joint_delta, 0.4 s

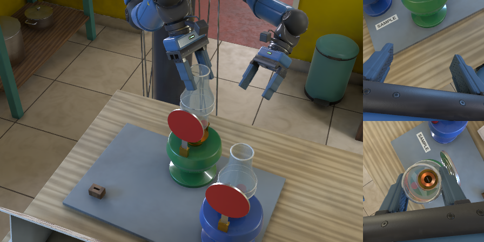R joints -1 28 107 14 -108 159, 631 -149 340, 43 25 -87, 50 -86 0, 51. L joints -2 0 107 39 -78 103, 524 64 185, 40 -63 -66, -91 -27 -30, 94. Torso joints 833. Base. Camera 1480 -463 1040, -70 22 -68, 28 96 3

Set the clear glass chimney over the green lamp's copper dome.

R501471481497547487490 B500500500
